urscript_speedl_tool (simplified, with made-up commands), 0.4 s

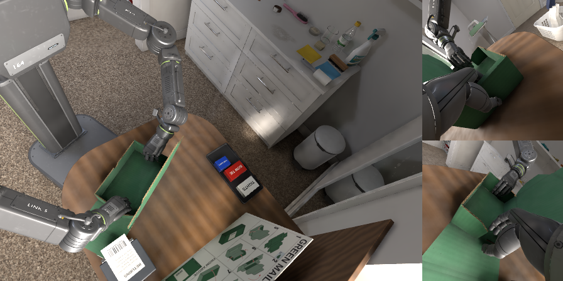R -134 840 175, 2 100 3, 55 -4 83, 31, tips 13 17 104, 18 61 105, 3 60 105, -11 60 102, -23 62 92. L -50 866 393, -7 99 -10, 56 12 82, 3, tips 14 -29 104, 20 -45 105, 4 -43 105, -11 -41 102, -22 -40 91. Base. Camera 888, 19 86 48, 98 -22 0

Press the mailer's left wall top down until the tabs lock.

right: speedl(in_tool([-0.032, 0.008, -0.001, 0.01, 0.00, -0.04]), a=5)
right: rq_move(158)
right: set_thumb([0.000, 0.000, 0.000])
right: set_index([0.000, 0.000, 0.000])
right: set_middle([0.000, 0.000, 0.000])
right: set_ring([0.000, 0.003, 0.001])
right: set_little([0.000, 0.000, 0.000])
left: speedl(in_tool([0.000, 0.000, 0.000, 0.00, 0.00, 0.00]), a=5)
left: rq_move(255)
left: set_thumb([0.000, 0.000, 0.000])
left: set_index([0.000, 0.000, 0.000])
left: set_middle([0.000, 0.000, 0.000])
left: set_ring([0.000, 0.000, 0.000])
left: set_little([0.000, 0.000, 0.000])
set_base([0.000, 0.000, 0.000])
